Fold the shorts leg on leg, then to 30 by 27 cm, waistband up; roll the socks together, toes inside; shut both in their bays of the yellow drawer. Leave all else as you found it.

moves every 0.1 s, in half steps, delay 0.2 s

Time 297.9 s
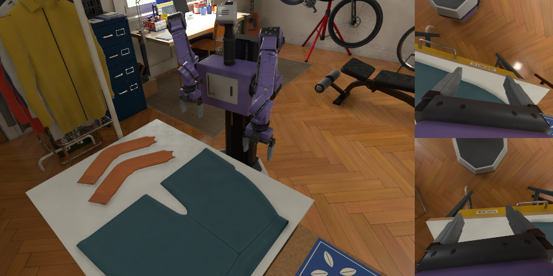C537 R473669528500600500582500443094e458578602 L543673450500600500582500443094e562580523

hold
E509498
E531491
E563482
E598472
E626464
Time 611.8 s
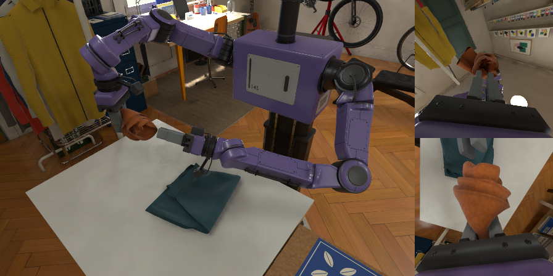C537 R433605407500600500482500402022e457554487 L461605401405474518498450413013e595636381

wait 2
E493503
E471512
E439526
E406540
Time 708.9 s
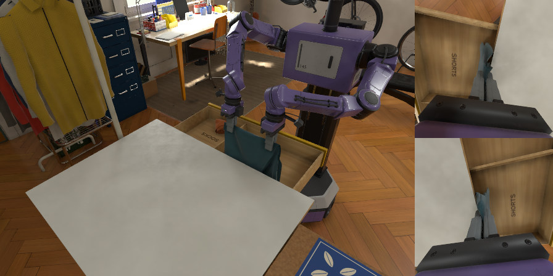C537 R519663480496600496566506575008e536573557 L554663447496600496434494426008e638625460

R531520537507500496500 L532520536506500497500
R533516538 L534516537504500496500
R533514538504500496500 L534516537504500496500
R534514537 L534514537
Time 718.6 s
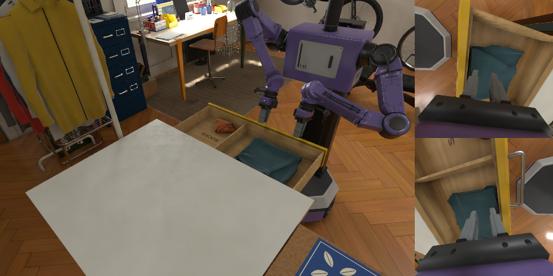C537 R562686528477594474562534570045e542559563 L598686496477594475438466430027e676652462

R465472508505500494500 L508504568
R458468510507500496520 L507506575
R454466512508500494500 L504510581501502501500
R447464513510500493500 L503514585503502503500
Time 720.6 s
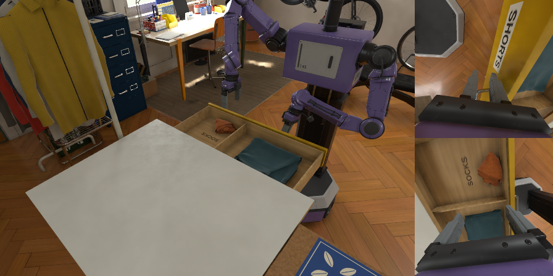C537 R522664540500600499567501575094e534556604 L592711528470594486436469429027e673669482

hold
R500500500
L499500499
L496500493499500501500
L488500486
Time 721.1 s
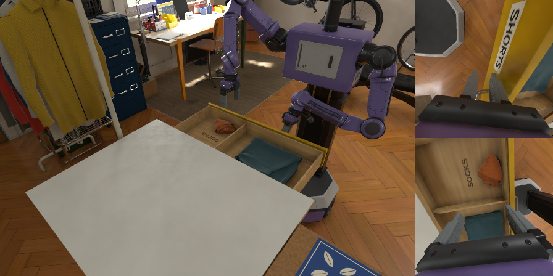C537 R522664540500600500567500574094e534556605 L592711528469594487437469429027e673669482

L479500475496500504500
L470500467495500506500
L465500459493500507500
L457500452493502510500
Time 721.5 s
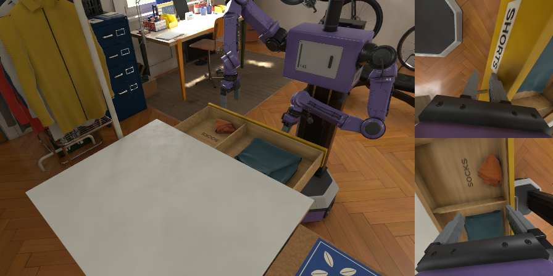C537 R522664540500600500567500574094e534556604 L590711526468594485437467429027e673668482

L456500451492502512500
L454500449491502513500e504498498
L456500451491502513500
L454500449491502513500
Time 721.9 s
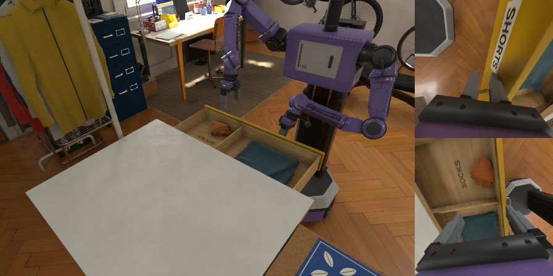C537 R522664540500600500567500574094e534556604 L584711519463591483438462431027e672668480

L454500449491500513500
L454500449489500512500
L454500449489500512500
L457500449488502513500
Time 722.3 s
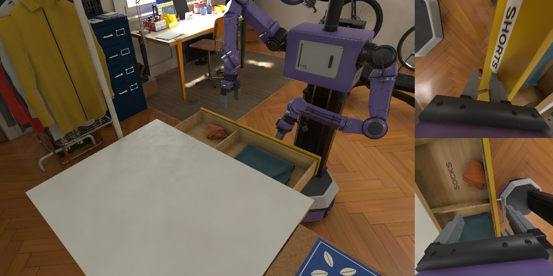C537 R522664540500600500567500574094e533556604 L577712511457588479441455433027e672667480

L457500449488502513500
L456500451488502513500
L456500451488500510500
L456500451488500510500
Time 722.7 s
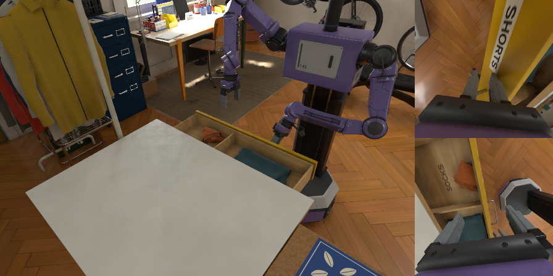C537 R522664540500600500567500574094e533556604 L570712504452584475443448436027e671667479

L456500451489500512500
L456500451489500512500
L457500452489502512500
L457500452489502512500
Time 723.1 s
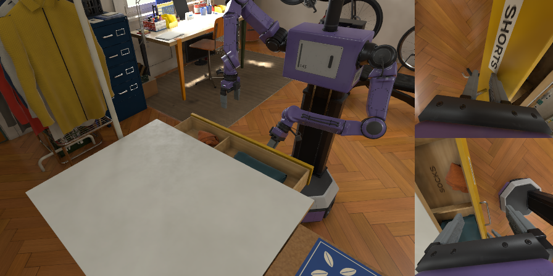C537 R522664540500600500567500574094e533556604 L564712496447579470446441440027e669666479

L457500452489502512500
L456500451489500512500e487502505
L457500452488500510500
L457502452488500510500
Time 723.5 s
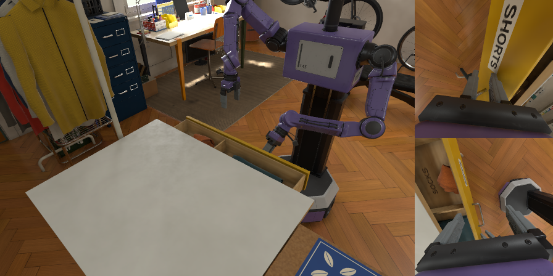C537 R522664540500600500567500574094e533556604 L557713489442574467449435443027e667666479

L459502453488500510500
L457502452486500512500
L459502453486500512500
L457502452486500512500
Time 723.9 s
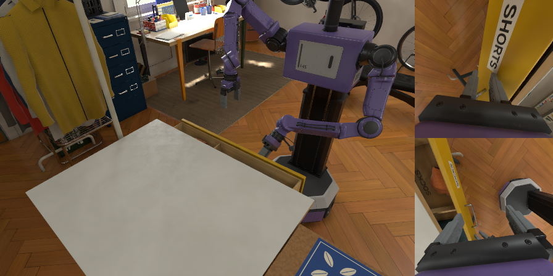C537 R522664540500600500567500574094e534556604 L551713482439570463453430447027e665666479

L457502452488500510500
L457504452488500510500
L459504453488500510500
L457504455488500510500
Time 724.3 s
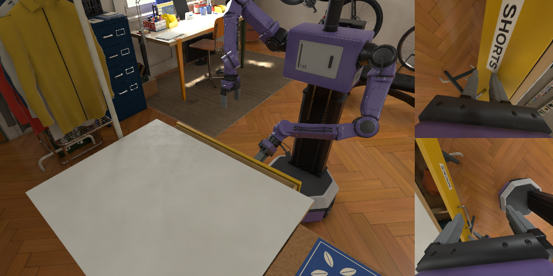C537 R522664540500600500567500574094e534556604 L544713474434562457458423453027e661665480

L457504455488500510500
L457504455488500510500
L460504458489500509500
L463504460490500510500
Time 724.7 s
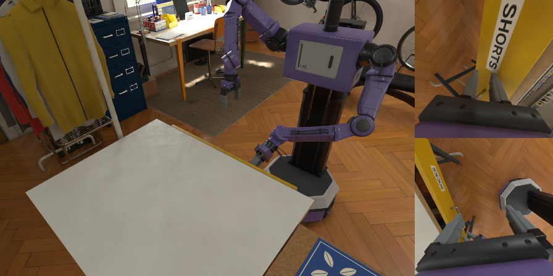C537 R522664540500600500567501574094e534556604 L538714468431556454462418457027e657664481

L469504466493500507500
L475504471495500506500
L484504482
hold
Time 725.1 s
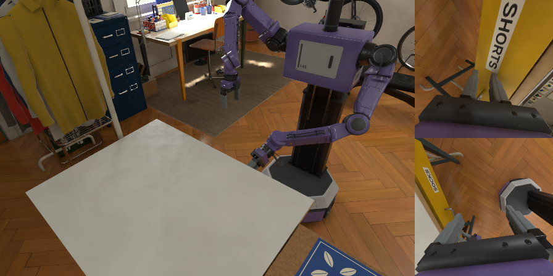C537 R522664540500600500567501574094e534556604 L532714461428550451466414462027e652663483

hold
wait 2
L496504496
L493504493
L491504489
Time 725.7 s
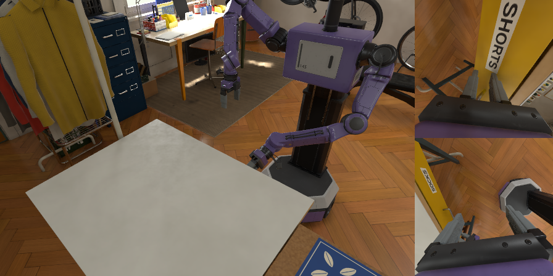C537 R522664540500600500567500574094e534556604 L531714460428549450467413463027e651663483

L490502488
L488502486
L488502486
L488502486
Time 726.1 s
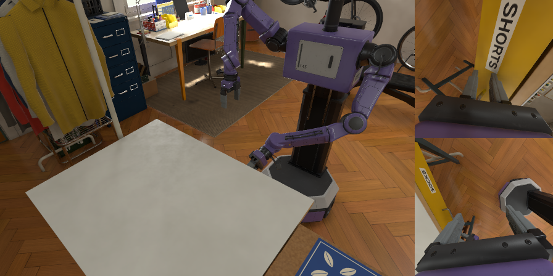C537 R522664540500600500567501574094e534556604 L531714459428548450467413463027e650662483

L488504486
L488504486
L490502488
L491502489
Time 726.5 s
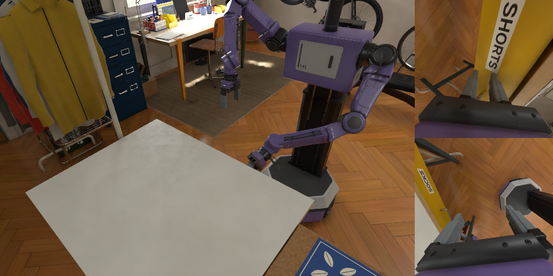C537 R522664540500600500567500574094e534556604 L529714457428549450467413463027e648661483

L491502489
L491502489
L491502489
L490504488
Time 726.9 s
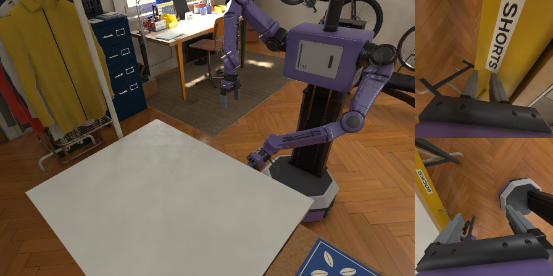C537 R522664540500600500567500574094e534556604 L528714456428549450467413463027e647661484

L488504486
L499504499
hold
hold
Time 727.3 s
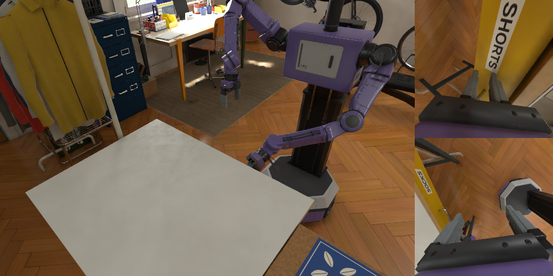C537 R522663540500600499567501574094e534556604 L527714456428549450467413463026e646660484

hold
hold
hold
L506500508501502499518
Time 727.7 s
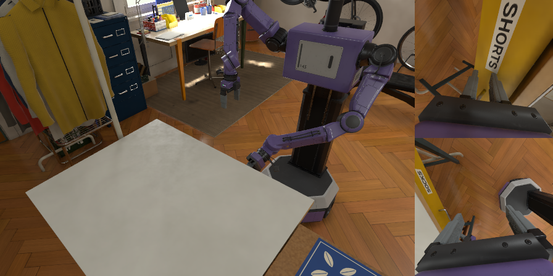C537 R522664540500600500567500574094e534556604 L528714456428548450467413463027e646661484

L516496518
L527482530501502499500
L543478542503502497535
L553476549504500496500
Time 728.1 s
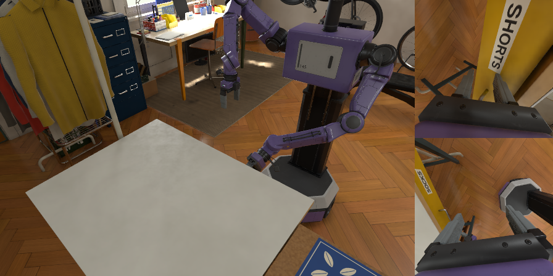C537 R522664540500600500567500574094e534556605 L528715457428549451467414462045e648661483

L558470549504500493500
L562464544507498490500
L567460540508496488500
L569454534509496487500
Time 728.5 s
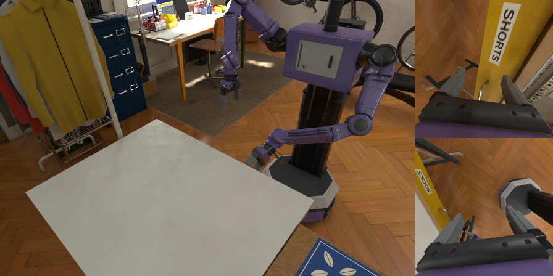C537 R522664540500600500567500574094e534556604 L536710464429552452464415461080e658663479

L572450529509494487500
L573446521509494487500
L574444517509494487514
L575442513509496484500
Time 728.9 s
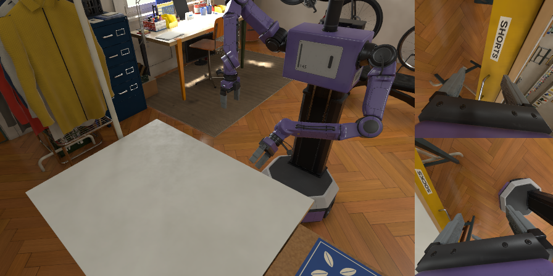C537 R522664540500600500567500574094e534556604 L547703470434558453460419456080e665662474

L574442509509496484500e540480469
L572444507509496484500
L572444504509494484500
L572444502511494483500
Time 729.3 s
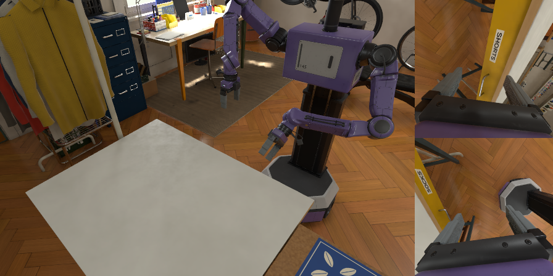C537 R522664540500600500567500574094e534556604 L559694472439565455455425451094e672659468

L572444499512496484500
L572444496512496484500
L571444495512496484500
L569444493511496483500
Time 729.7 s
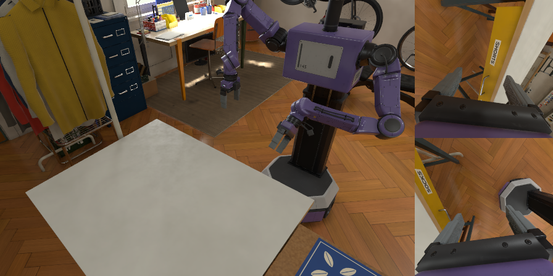C537 R522664540500600500567500574094e533556604 L568686472445572457451431447094e676655464

L566448491509496484500
L556456489508496486500
L545466490507496490500
L528478493504498493500
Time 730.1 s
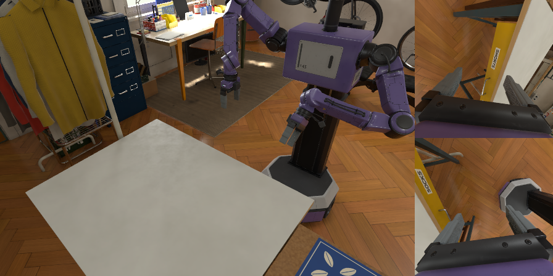C537 R522664540500600500567500574094e533556604 L579677471452578460447438442094e681649459

hold
hold
hold
hold
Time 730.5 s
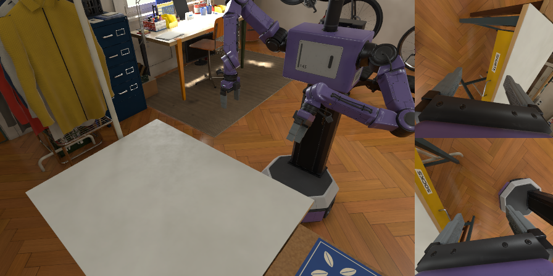C537 R522664540500600500567500574094e534556604 L585673470456581462445442440094e683646457

hold
hold
hold
hold
